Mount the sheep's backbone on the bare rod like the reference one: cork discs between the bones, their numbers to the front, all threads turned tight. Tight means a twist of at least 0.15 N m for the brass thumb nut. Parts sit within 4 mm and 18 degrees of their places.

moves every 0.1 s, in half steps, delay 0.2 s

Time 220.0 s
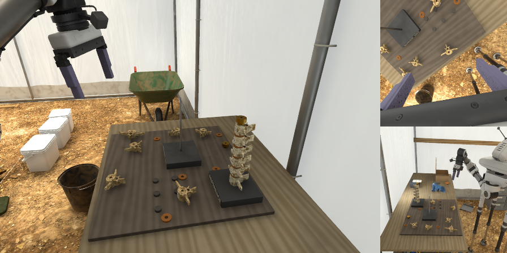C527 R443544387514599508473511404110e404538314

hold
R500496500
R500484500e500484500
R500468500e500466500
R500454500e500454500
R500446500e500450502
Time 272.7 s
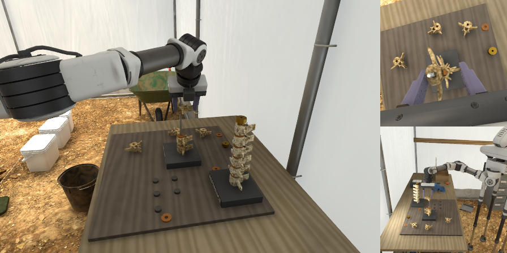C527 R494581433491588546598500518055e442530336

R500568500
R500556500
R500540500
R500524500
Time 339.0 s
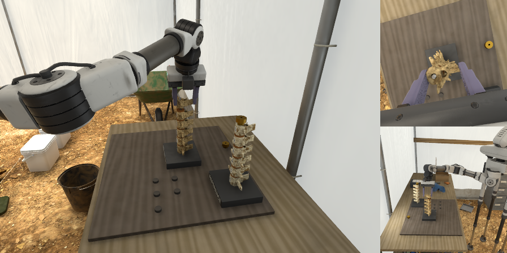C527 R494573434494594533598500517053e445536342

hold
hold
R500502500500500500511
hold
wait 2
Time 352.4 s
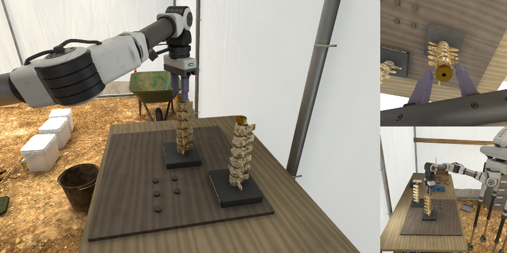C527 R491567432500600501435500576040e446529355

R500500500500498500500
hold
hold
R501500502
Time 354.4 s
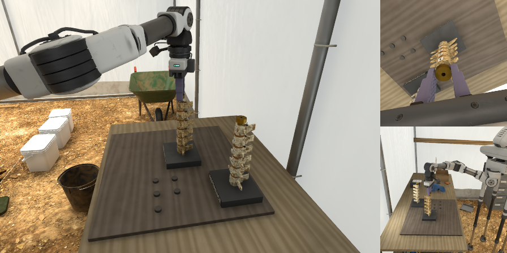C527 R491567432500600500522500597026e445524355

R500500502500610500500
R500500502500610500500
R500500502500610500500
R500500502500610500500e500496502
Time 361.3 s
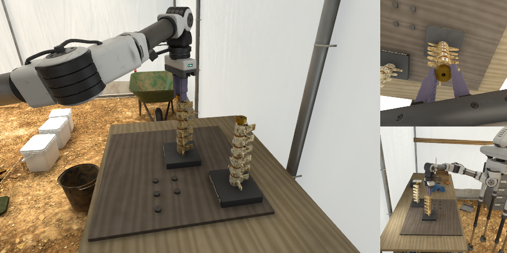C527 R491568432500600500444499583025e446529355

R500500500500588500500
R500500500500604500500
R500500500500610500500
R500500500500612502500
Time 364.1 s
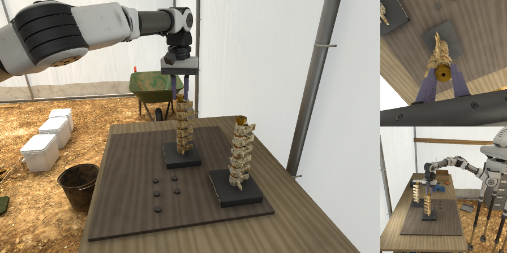C527 R491568432500600500402500518025e441511357

hold
hold
R500500502500498500511
hold
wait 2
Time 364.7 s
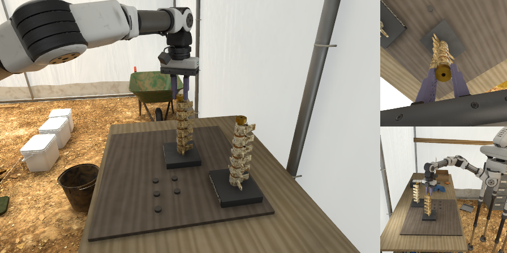C527 R491568432500600500403500525025e441511357

hold
hold
R500500498500480500500
R500500498500444500500
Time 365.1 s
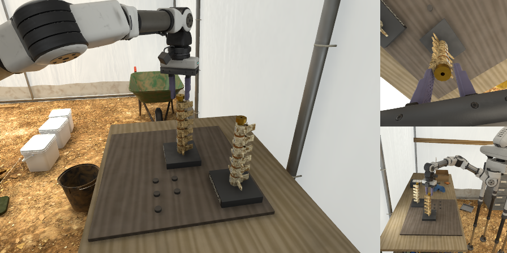C527 R491568433500600500403500525036e441511357

R500500500500412500500
R500500500500394498500
R500500500500390498500
R500498500500388500500
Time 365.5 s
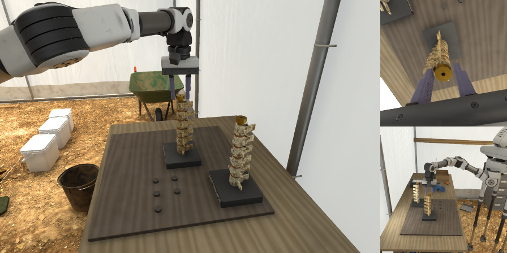C527 R491568432500600500405500468036e442514356

R500500500500386500500e509526498
R502500500500386500500
R500502500500388500500
R500500500500388498500
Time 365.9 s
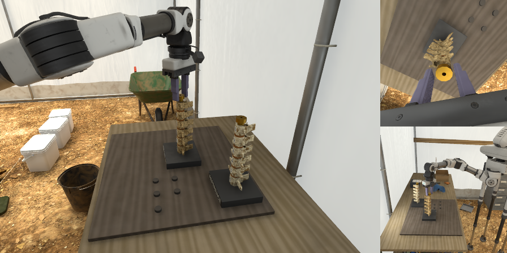C527 R491568433500600500450500413036e443517355

R500500500500388498500
R500500500498388500500
R500500500498386500500
R500500500500386500500
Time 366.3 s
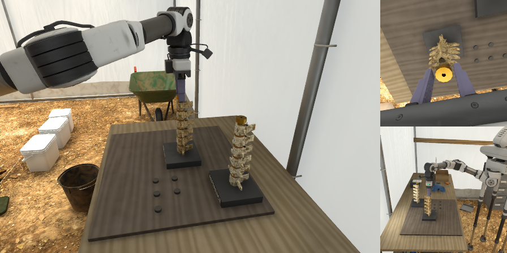C527 R491568432500600500540500408036e444521355

R500500500500388500500
R500500500500388498500
R500500500500386500500
R500500498500386500500
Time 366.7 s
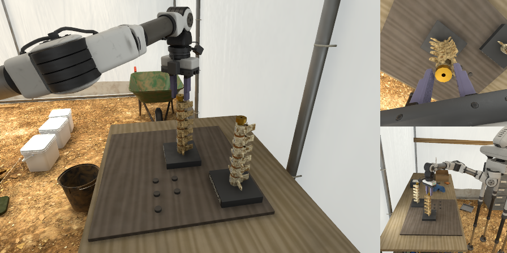C527 R491568433500600500591500459036e445524355

R500500500500388500500
R500500500500388500500
R500500500500388500500
R500500500500388500500
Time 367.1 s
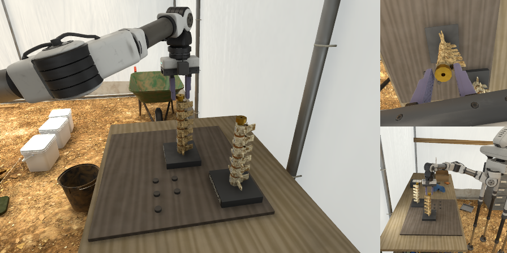C527 R491568432500600500592500540036e445526355

R500500500500386500500
R500500500500386498500e500494500
R500500500500388498500
R500500500500388500500
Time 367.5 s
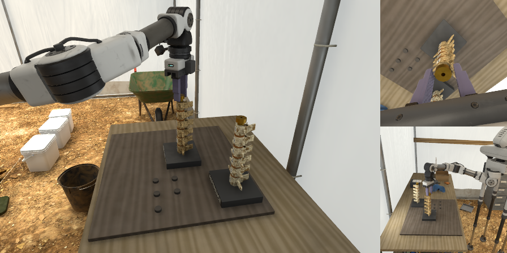C527 R491568433500600500522500598036e446528355

R500502500498402500500
R500502500500432500500
R500500500500462500500
R502500500500484500500
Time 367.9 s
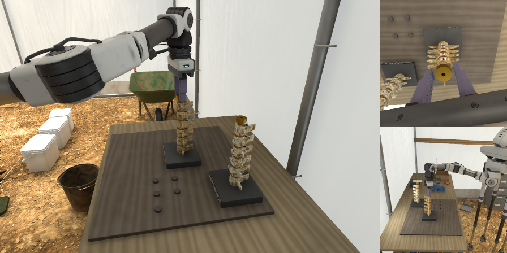C527 R491568433500600500455500589036e446528355

hold
hold
R500500500500502500464
hold
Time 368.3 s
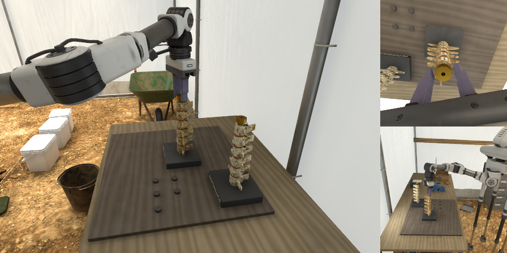C527 R491568433500600500449500586036e446529356

hold
hold
hold
hold
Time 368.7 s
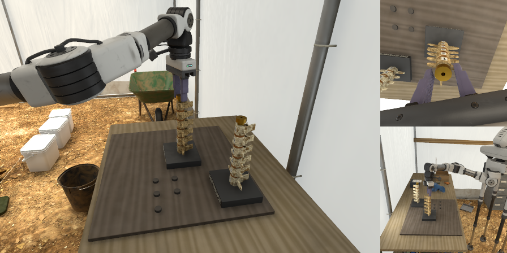C527 R491568433500600500449500586031e446529356

hold
hold
R498500500500514500500
R498500500500540500500
R498500500500570500500
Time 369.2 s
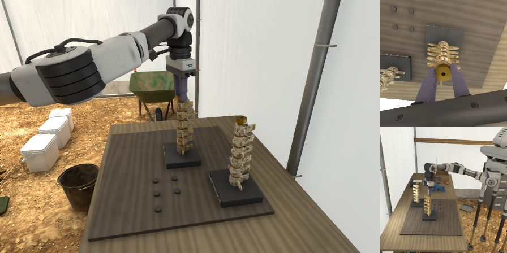C527 R491568433500600500450500587025e446529356

R498500500500594500500
R498500500500608500500
R498500501500614500500
R498500501500614500500
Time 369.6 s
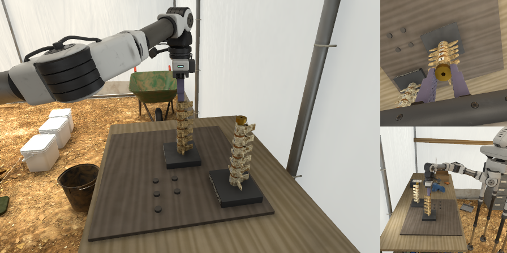C527 R491568432500600500504500600025e446527355

R500500502502614500500e496482499
R499500504502614500500
R499500504502614500500
R499500504502614500500
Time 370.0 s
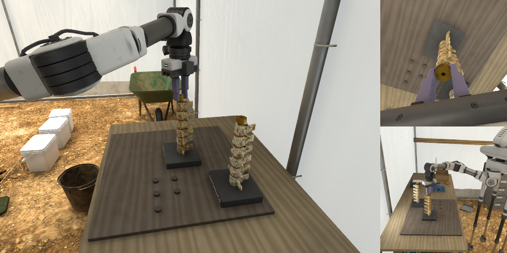C527 R491568432500600500577500564025e445525355

R501500504502614500500
R501500504502614500500
R501500504502614500500
R501500504502614500500
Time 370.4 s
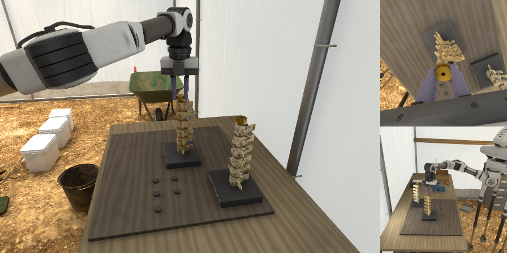C527 R491568432500600499599500487025e444521355

R503500505502614500500
R503500505502614500500
R503500505502614499500
R503500505502614499500
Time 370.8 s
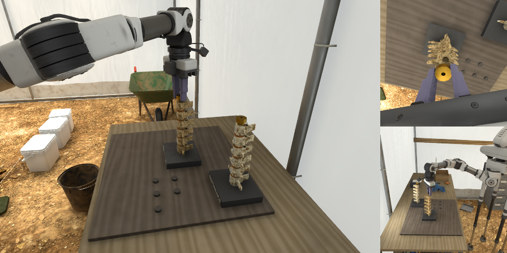C527 R491568432499600499548500412025e443517356

R503500503502614499500
R503500503502614499500e500500498
R503500503502614499500
R504500501502614500500e500500500
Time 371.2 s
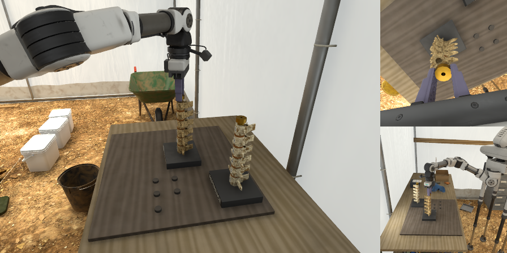C527 R491568432500600499477499403025e442514356

R504500501500614500500e500506498
R504500501500614500500
R502500500500614500500
R502500500500604500500
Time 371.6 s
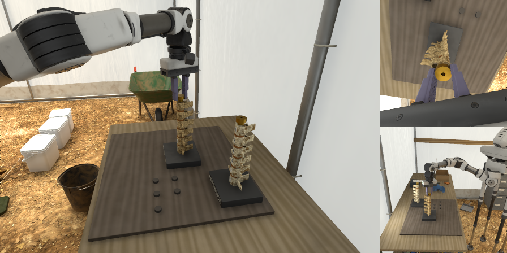C527 R491568433499600500413499451025e442515356

R502500500500586500500
R500500500500558500500
R500498500500528500500
hold
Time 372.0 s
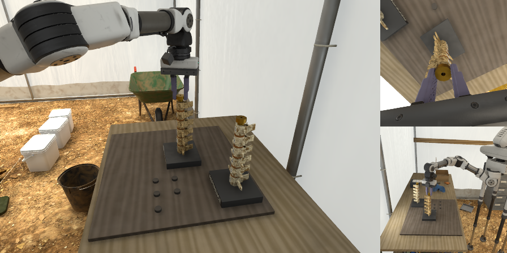C527 R491568433500600500402500519025e441511357

hold
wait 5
R500496500500500500511
hold
hold
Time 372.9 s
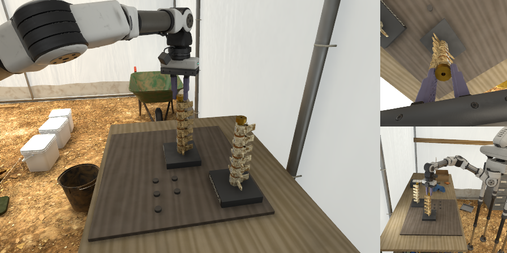C527 R491568433500600500403500525025e441511357

hold
R500502500500484500500
R500502500500458500500
R500502500500432500500
